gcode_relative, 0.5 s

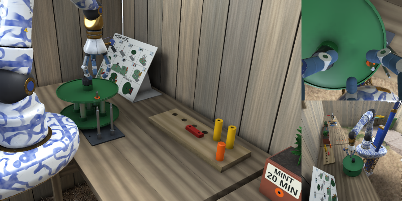R 390 217 225, -1 1 -100, -22 -98 -1, 48, tips 0 -31 147, 28 16 146, -28 16 146. Base. Camera -22 -800 613, 50 75 -42, 84 -55 2

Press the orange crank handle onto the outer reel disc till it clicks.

G91 G1 X51.1 Y-104.7 Z-3.1 A0.1 B0.0 C1.3 S44.6
M100 (thumb) 0.0 0.0 1.3
M100 (index) 0.0 0.5 1.4
M100 (middle) -0.1 0.1 1.4
